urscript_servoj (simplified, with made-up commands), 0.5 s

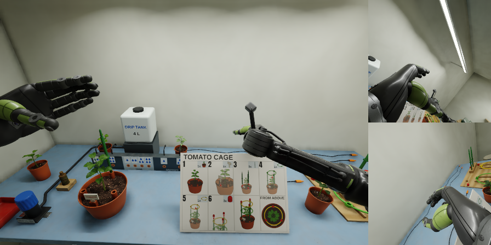R joints 66 70 -58 116 19 -86 150, 569 -427 1152, 90 3 -44, 3 -100 0, 37, tips 13 21 124, 21 73 125, 4 73 126, -10 40 66, -21 39 60. L joints 52 16 2 116 92 -67 66, 402 78 1379, -33 -94 7, -90 29 -34, 96, tips 15 12 123, 21 -106 124, 4 -106 125, -13 -107 122, -28 -104 102. Torso joints 450. Base. Head -18 25. Camera 112 -26 1452, 86 -28 -43, -31 -95 0
right: servoj([1.1488, 1.2252, -1.0102, 2.0219, 0.3232, -1.5004, 2.6127])
right: rq_move(158)
right: set_thumb([0.013, 0.021, 0.124])
right: set_index([0.021, 0.073, 0.125])
right: set_middle([0.004, 0.073, 0.126])
right: set_ring([-0.010, 0.040, 0.066])
right: set_little([-0.021, 0.039, 0.060])
left: servoj([0.9081, 0.2848, 0.0358, 2.0305, 1.6034, -1.1610, 1.1439])
left: rq_move(0)
left: set_thumb([0.015, 0.012, 0.123])
left: set_index([0.021, -0.106, 0.124])
left: set_middle([0.004, -0.106, 0.125])
left: set_ring([-0.013, -0.107, 0.122])
left: set_little([-0.028, -0.104, 0.102])
set_torso([0.450])
set_base([0.000, 0.000, 0.0000])
set_head([-0.3140, 0.4368])

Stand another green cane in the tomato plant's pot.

right: servoj([1.1480, 1.2260, -1.0084, 2.0233, 0.3253, -1.5009, 2.6162])
right: rq_move(156)
right: set_thumb([0.012, 0.020, 0.124])
right: set_index([0.021, 0.072, 0.125])
right: set_middle([0.004, 0.072, 0.126])
left: servoj([0.9083, 0.2851, 0.0356, 2.0332, 1.6025, -1.1607, 1.1462])
set_base([-0.026, -0.071, 0.0001])
